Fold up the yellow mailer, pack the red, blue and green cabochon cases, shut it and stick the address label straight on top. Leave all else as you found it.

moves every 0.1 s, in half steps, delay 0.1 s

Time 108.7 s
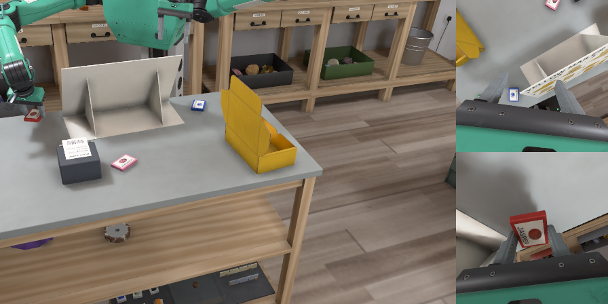C534 R349732627504593537401500511051e308669691 L469665647494597475403500524080e562617683

R489472549500564500500
R495474551500564500500e444494560
R504474554502564499500e446492563
R512472558500566500500e447492568
R522474560500566500500e450490571
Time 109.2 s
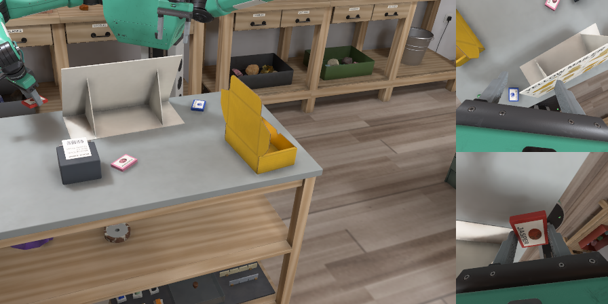C534 R347725640524593528424500565051e292668708 L469665647494597475403500524080e562617683

R530474564499564498500
R533472564499564498500
R535472564500566500500
R535474564502564499500
R537474566502564499500
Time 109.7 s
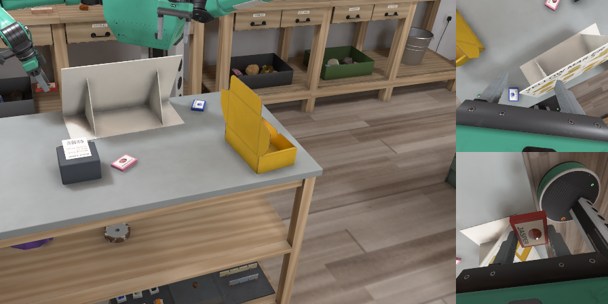C534 R354718657535593509474500597051e280665727 L469665648494597475403500524080e562617683

R533476561500560500500
R526480546500548500500
R517486533499532498500
R508492516500516500500
hold
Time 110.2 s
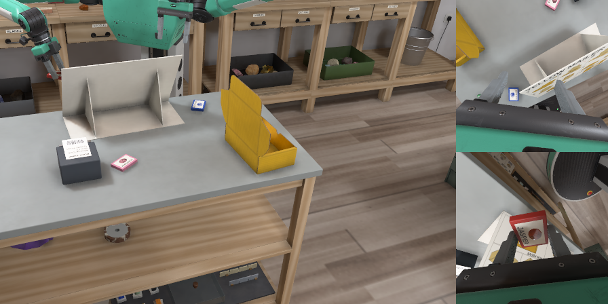C534 R361713670537593492521500598051e274663739 L469665648494597475403500524080e562617683

hold
hold
hold
B498503499
B493507497
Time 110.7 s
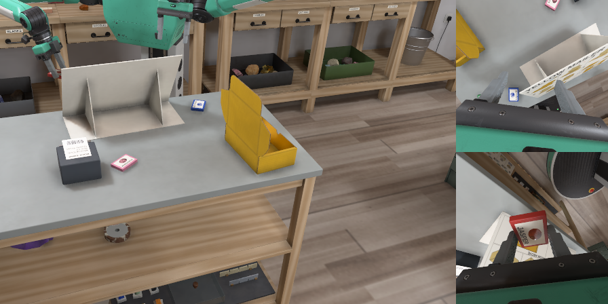C534 R362713671536593491524500597051e274663740 L469665647494597475403500524080e562617683

B488512494
B483518491
B479524489
B474528487
B471532485
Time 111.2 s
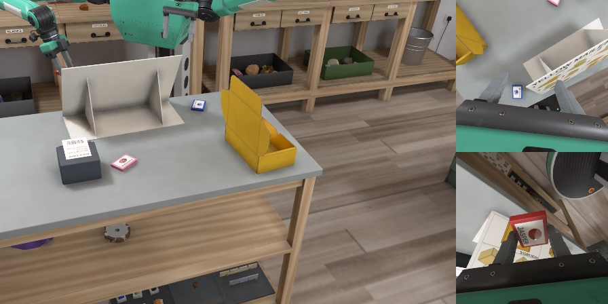C534 R368713678536593490526500597051e283663749 L474665652494597475403500526080e569617685

B467536483
B463541480
B460544479
B457548478
B455550477
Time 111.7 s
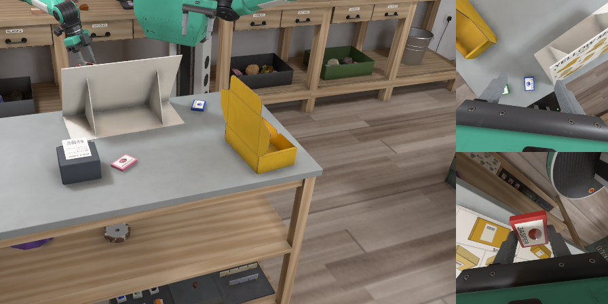C534 R385713695535593488532500595051e305663771 L490665662492597476405500532080e587617689

B453552475
B452554475
B451555474
B452554474
B451555474
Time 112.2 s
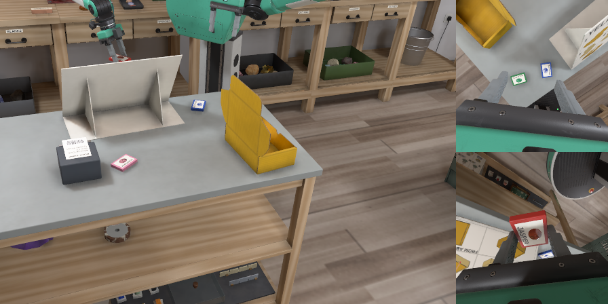C534 R413713717534593485541500591051e339663800 L514665674489597476409500541080e612617692

B451555475
B452553475
B454551476
B457549477
B459546478
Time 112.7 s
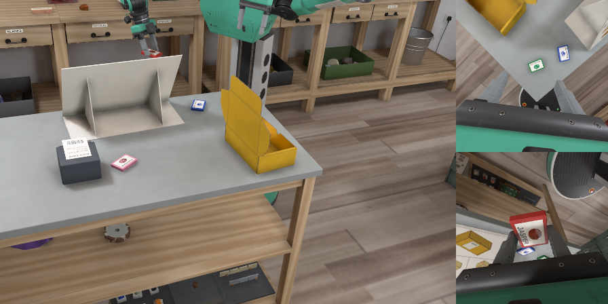C534 R442713737532593482549500587051e377663826 L539665685487597477413500549080e638617693

B462542480
B465538482
B468536483
B472531486
B476526488
